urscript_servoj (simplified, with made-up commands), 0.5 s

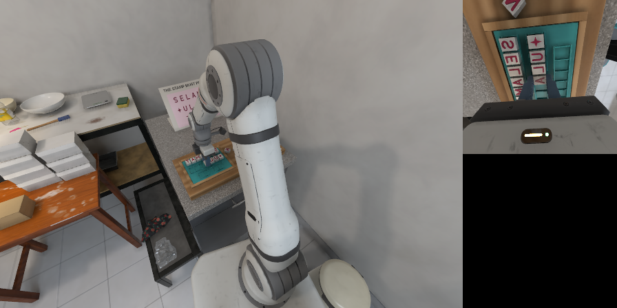R joints -11 22 115 0 43 86, 519 85 64, 0 0 -100, -97 -25 0, 25. Torso joints 474. Base. Head -17 46. Camera 0 126 637, 66 -20 -72, -29 -96 0
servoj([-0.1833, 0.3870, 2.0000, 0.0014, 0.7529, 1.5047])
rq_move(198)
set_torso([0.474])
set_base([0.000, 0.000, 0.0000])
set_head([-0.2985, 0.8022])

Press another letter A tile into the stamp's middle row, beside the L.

servoj([-0.1834, 0.3904, 2.0024, 0.0015, 0.7471, 1.5048])
rq_move(163)
set_base([0.000, 0.000, -0.0001])
